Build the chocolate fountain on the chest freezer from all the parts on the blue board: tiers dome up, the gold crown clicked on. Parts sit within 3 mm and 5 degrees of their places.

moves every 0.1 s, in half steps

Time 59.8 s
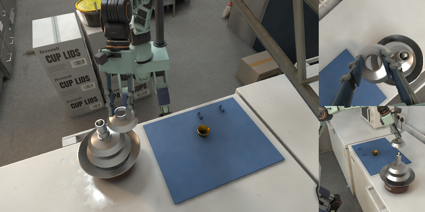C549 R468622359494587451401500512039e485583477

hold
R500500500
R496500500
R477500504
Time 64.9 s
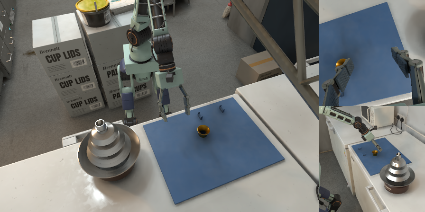C549 R516668391519584449406500465087e487571505

R584544555498476499500
R581548549498474499500
R581558540499482497500
R575562525499490497500
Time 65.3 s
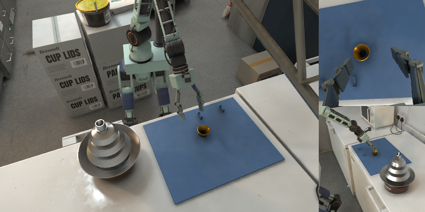C549 R535679402527583451413500451087e489571504

R557560508
R533548490
R513526489
hold
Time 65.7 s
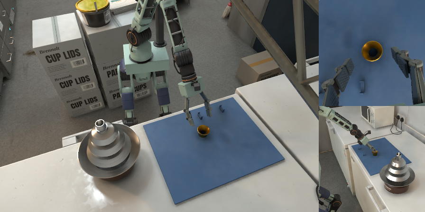C549 R543689402529583452414500449087e495575498

R499498502500500500500
hold
hold
R509516484500500500496
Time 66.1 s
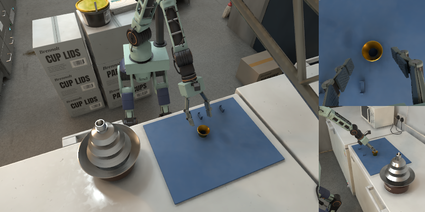C549 R543689402529583452414500449087e495575498

R516532470500500500493
R517538468
R515532476
R511530483
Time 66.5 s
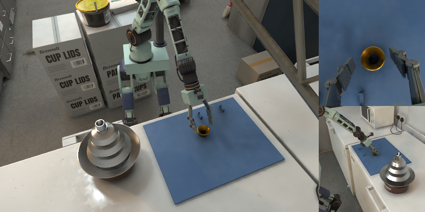C549 R547696396528583452414500449080e499580490

R506528489
R504518493
hold
hold
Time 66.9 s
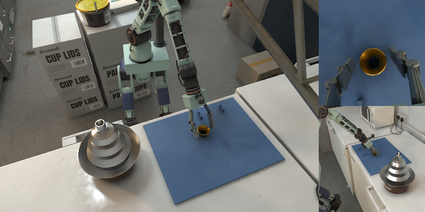C549 R548700395529583452414500449080e500582486

hold
R497500501500500500462
hold
R500500500
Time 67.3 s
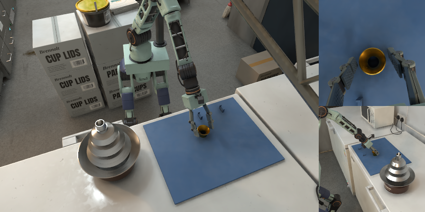C549 R547700395529583452414500449065e500582486

hold
hold
hold
hold
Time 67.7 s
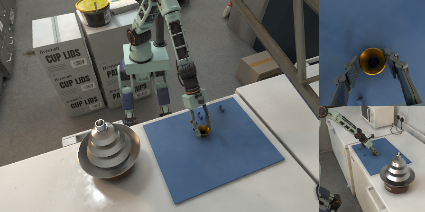C549 R547700395529583452414500449055e500582486

hold
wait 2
R500474500
R498446499
R486422497
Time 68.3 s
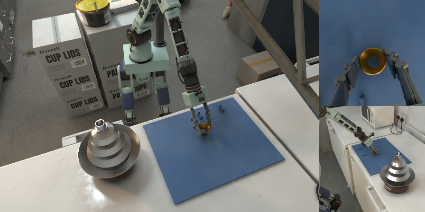C549 R547695395529583452414500449055e500580490

R474412493
R458410486500506500500
R444418481500512500500e485480540
R433432477500518500500e488486530
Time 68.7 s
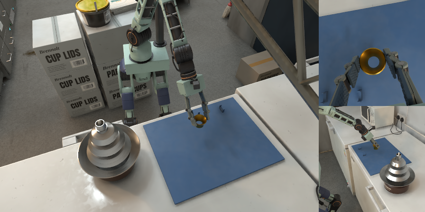C549 R539676392527583451412500453055e495574499

R423438474500522500500
R415442472500522500500
R414446474500520500500
R415444472499518502500
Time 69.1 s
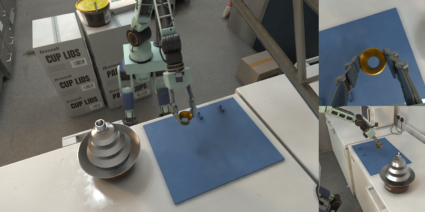C549 R521663386519583447406501467055e490572503

R415444472499518502500
R415444472500520500500
R412444473500520500500
R412442473500518500500
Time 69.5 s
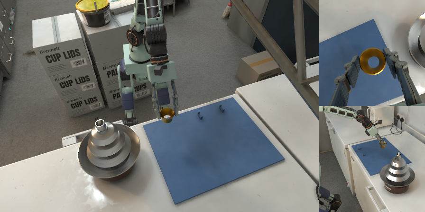C549 R502650380511583445402500481055e486571504

R412442473500518500500
R415444472499518502500
R415444472499520502500
R414446474500520500500e505508478
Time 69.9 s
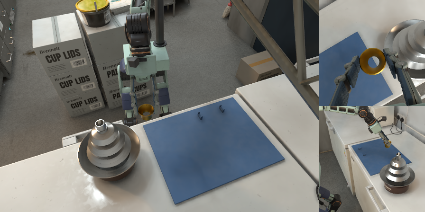C549 R483638374503583444400500494055e484571501

R414446474500520500500
R417450473499520502500
R412456470499520502500
R407468470500514500500
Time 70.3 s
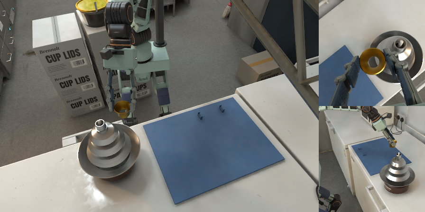C549 R464627368495583445400500509055e485574493

R407478470
R421488473497500501500
R443496480
R472502489
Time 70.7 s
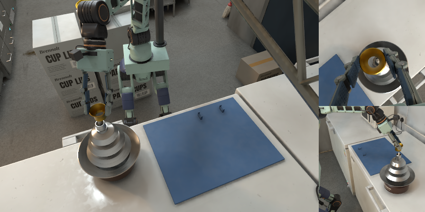C549 R448624362494583445401500511055e480577484

hold
hold
hold
R499512502
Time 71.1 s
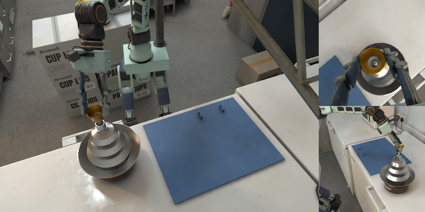C549 R447624362493583444401500511055e479578484

R499526502
R502530501
R502526501
R500522500
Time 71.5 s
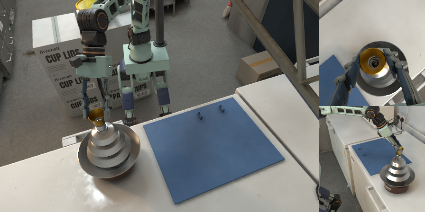C549 R447630362494583444401500511055e480577484

R500520500
R500520500
R500522500
R499524502
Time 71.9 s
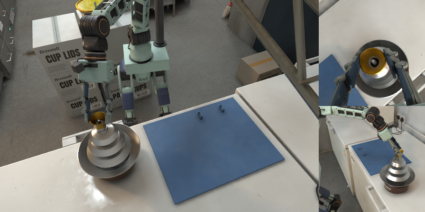C549 R447635362493583444401500511055e480577484

R499524502
R500526500
hold
hold
hold
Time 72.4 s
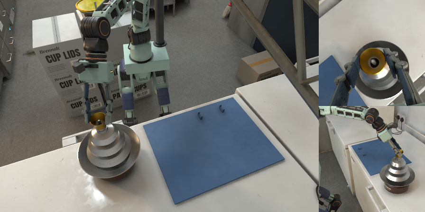C549 R446635362493582442401500511054e480577485

R500514500
R500502500
R500494500
R499488502
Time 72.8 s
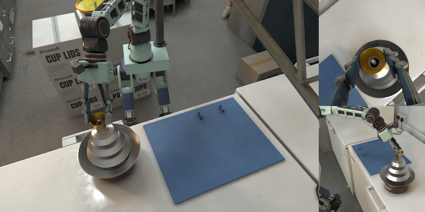C549 R447635362494583444401500511054e480577484

hold
hold
hold
hold
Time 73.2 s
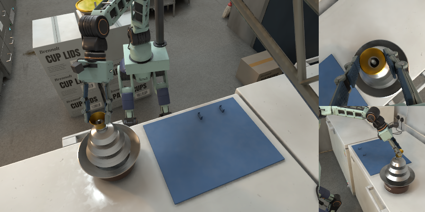C549 R446634362494583445401500511054e480577484

R502500501
R502504501
R502504501
R501502503500500500533
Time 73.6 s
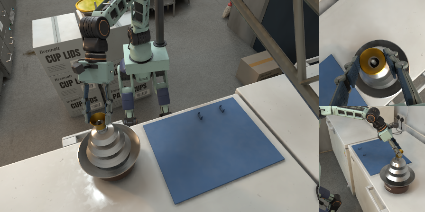C549 R447635362493583444401500511054e480577484

hold
hold
R500502500
hold
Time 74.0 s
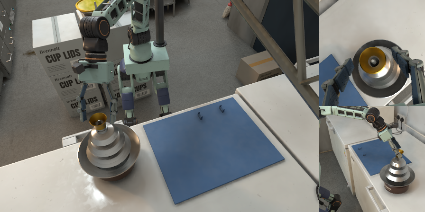C549 R447635362493583444401500511088e480577484

hold
R501498503
R501490519503500499500
R503478536507500499500
R508464557512500500500e504486530
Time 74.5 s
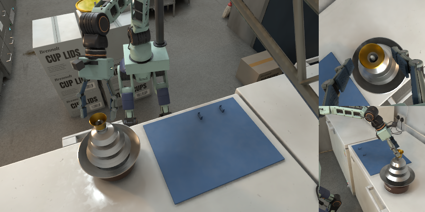C549 R447633366494584446401500511088e479576487

R510456569514500499500
R511452576515500497500
R507454575517502498500
R507464558514502499500
